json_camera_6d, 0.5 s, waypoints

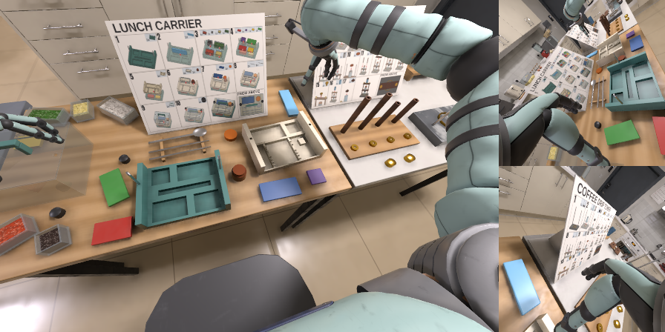R 202 -263 560, -10 51 86, 86 -40 33, 81, tips 13 -9 104, 18 88 105, 3 89 105. L -382 -16 319, -7 51 86, -52 71 -46, 81, tips 13 10 103, 18 -89 104, 3 -90 105. Base. Camera 505, 6 -50 -86
{"right": {"position": [0.202, -0.263, 0.560], "rotation": [-0.509, -0.764, 0.396, 0.855, -0.398, 0.332], "gripper": 0.081, "thumb": [0.013, -0.009, 0.104], "index": [0.018, 0.088, 0.105], "middle": [0.003, 0.089, 0.105]}, "left": {"position": [-0.382, -0.016, 0.319], "rotation": [0.849, 0.482, -0.218, -0.525, 0.715, -0.462], "gripper": 0.081, "thumb": [0.013, 0.010, 0.103], "index": [0.018, -0.089, 0.104], "middle": [0.003, -0.090, 0.105]}, "base": [0.000, 0.000, 0.000]}

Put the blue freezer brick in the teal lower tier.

{"right": {"position": [0.178, -0.262, 0.666], "rotation": [-0.204, -0.854, 0.480, 0.974, -0.126, 0.189], "gripper": 0.077, "thumb": [0.013, -0.005, 0.104], "index": [0.018, 0.084, 0.105], "middle": [0.003, 0.084, 0.105]}, "left": {"position": [-0.383, -0.016, 0.319], "rotation": [0.849, 0.482, -0.219, -0.525, 0.715, -0.462], "gripper": 0.081, "thumb": [0.013, 0.010, 0.103], "index": [0.018, -0.089, 0.104], "middle": [0.003, -0.090, 0.105]}, "base": [0.000, 0.000, 0.000]}
